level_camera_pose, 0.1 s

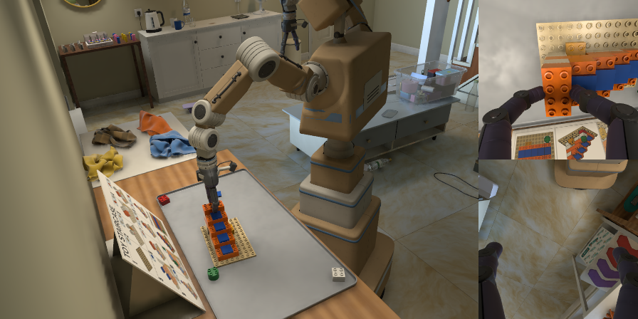R 202 462 1793, 0 100 0, -58 0 -81, 126, tips 0 -74 146, 0 74 147. L -140 706 957, 0 100 -1, 31 -1 -95, 24, tips 0 20 144, 0 -21 145. Base. Camera 814, -4 50 87, 100 8 0
R550616698500600500442500419126t500500500i500500500 L465677489500600499531499405024t500500500i500500500 B500500500

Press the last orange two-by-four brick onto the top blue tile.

L465680490500600500530500405010t500474489i500537481
